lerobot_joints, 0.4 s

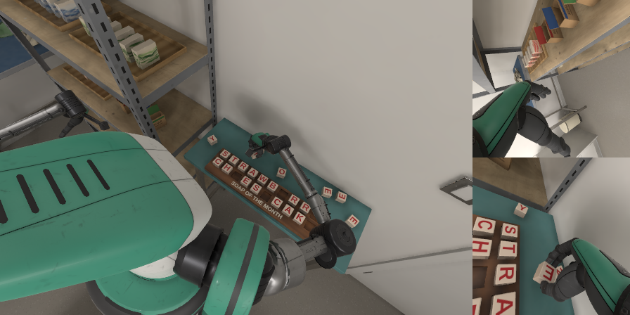R joints 55 50 -58 106 63 -59 6, 510 -123 84, 2 1 -100, 74 67 2, 31, tips 15 23 124, 24 69 126, 7 69 126, -10 40 60, -21 40 55. L joints 72 116 -68 135 54 -89 23, 266 546 220, -43 57 -70, -90 -35 27, 96, tips 15 12 123, 21 -106 124, 4 -106 125, -13 -107 122, -28 -104 102. Torso joints 307. Base. Camera -17 -186 879, 50 14 -85, 35 -94 5
{"right_j1.pos": 54.7, "right_j2.pos": 50.0, "right_j3.pos": -57.9, "right_j4.pos": 106.0, "right_j5.pos": 62.9, "right_j6.pos": -58.9, "right_j7.pos": 6.2, "right_grip.pos": 33, "right_thumb_x.pos": 15.2, "right_thumb_y.pos": 23.0, "right_thumb_z.pos": 124.3, "right_index_x.pos": 23.6, "right_index_y.pos": 69.2, "right_index_z.pos": 125.7, "right_middle_x.pos": 6.5, "right_middle_y.pos": 69.2, "right_middle_z.pos": 125.6, "right_ring_x.pos": -9.6, "right_ring_y.pos": 40.1, "right_ring_z.pos": 60.4, "right_little_x.pos": -20.8, "right_little_y.pos": 40.5, "right_little_z.pos": 54.9, "left_j1.pos": 71.6, "left_j2.pos": 115.8, "left_j3.pos": -67.5, "left_j4.pos": 134.7, "left_j5.pos": 54.4, "left_j6.pos": -89.4, "left_j7.pos": 23.3, "left_grip.pos": 100, "left_thumb_x.pos": 15.1, "left_thumb_y.pos": 12.0, "left_thumb_z.pos": 123.1, "left_index_x.pos": 21.1, "left_index_y.pos": -105.7, "left_index_z.pos": 124.2, "left_middle_x.pos": 4.0, "left_middle_y.pos": -106.2, "left_middle_z.pos": 125.3, "left_ring_x.pos": -12.5, "left_ring_y.pos": -106.9, "left_ring_z.pos": 121.5, "left_little_x.pos": -28.1, "left_little_y.pos": -104.4, "left_little_z.pos": 102.2, "t1.pos": 307.0, "forward.pos": 0.0, "left.pos": 0.0, "turn_left.pos": 0.0}

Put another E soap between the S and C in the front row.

{"right_j1.pos": 53.5, "right_j2.pos": 54.9, "right_j3.pos": -55.5, "right_j4.pos": 103.4, "right_j5.pos": 87.8, "right_j6.pos": -61.6, "right_j7.pos": -32.8, "right_grip.pos": 17, "right_thumb_x.pos": 16.0, "right_thumb_y.pos": 37.3, "right_thumb_z.pos": 120.7, "right_index_x.pos": 22.7, "right_index_y.pos": 61.8, "right_index_z.pos": 124.2, "right_middle_x.pos": 5.7, "right_middle_y.pos": 61.4, "right_middle_z.pos": 122.5, "right_ring_x.pos": -9.5, "right_ring_y.pos": 41.1, "right_ring_z.pos": 56.6, "right_little_x.pos": -20.9, "right_little_y.pos": 40.6, "right_little_z.pos": 52.3, "left_j1.pos": 71.6, "left_j2.pos": 115.8, "left_j3.pos": -67.5, "left_j4.pos": 134.8, "left_j5.pos": 54.4, "left_j6.pos": -89.4, "left_j7.pos": 23.3, "left_grip.pos": 100, "left_thumb_x.pos": 15.1, "left_thumb_y.pos": 12.0, "left_thumb_z.pos": 123.1, "left_index_x.pos": 21.1, "left_index_y.pos": -105.7, "left_index_z.pos": 124.2, "left_middle_x.pos": 4.0, "left_middle_y.pos": -106.2, "left_middle_z.pos": 125.3, "left_ring_x.pos": -12.5, "left_ring_y.pos": -106.9, "left_ring_z.pos": 121.5, "left_little_x.pos": -28.1, "left_little_y.pos": -104.4, "left_little_z.pos": 102.2, "t1.pos": 307.0, "forward.pos": 0.0, "left.pos": 0.0, "turn_left.pos": 0.0}
